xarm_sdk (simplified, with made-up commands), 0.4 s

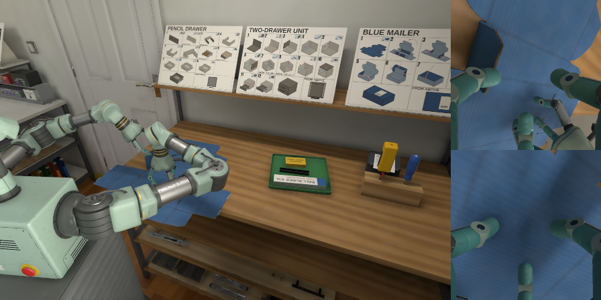R 417 -261 29, -3 1 -100, -96 28 3, 62, tips 0 -40 147, 32 18 147, -34 19 147. L 550 -159 115, 9 -55 -83, 62 -62 48, 60, tips 0 38 146, 33 -19 147, -33 -19 146. Base. Camera -418 -634 738, 84 12 -53, 11 -99 -4
right.set_servo_cartesian([416.7, -261.0, 29.1, 178.4, -0.2, -106.0])
right.set_gripper_position(370)
right.move_thumb(0.0, -40.5, 147.2)
right.move_index(32.1, 18.5, 146.7)
right.move_middle(-34.4, 18.9, 146.8)
left.set_servo_cartesian([549.5, -159.0, 115.3, 149.9, 16.4, 35.5])
left.set_gripper_position(358)
left.move_thumb(0.0, 37.7, 146.4)
left.move_index(33.2, -19.2, 146.6)
left.move_middle(-32.5, -18.9, 146.5)
base.move(0.0, 0.0, 0.0)

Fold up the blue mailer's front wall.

right.set_servo_cartesian([446.2, -265.2, 11.0, 179.6, -0.1, -106.0])
right.set_gripper_position(360)
right.move_thumb(0.0, -38.7, 146.7)
right.move_index(32.1, 18.2, 146.4)
right.move_middle(-32.5, 19.4, 146.2)
left.set_servo_cartesian([502.3, -109.7, 113.1, 150.8, 20.6, 44.2])
left.set_gripper_position(359)
left.move_thumb(0.0, 38.5, 146.8)
left.move_index(33.3, -19.4, 146.5)
left.move_middle(-32.7, -19.2, 146.5)
base.move(-0.1, -0.1, 0.0)
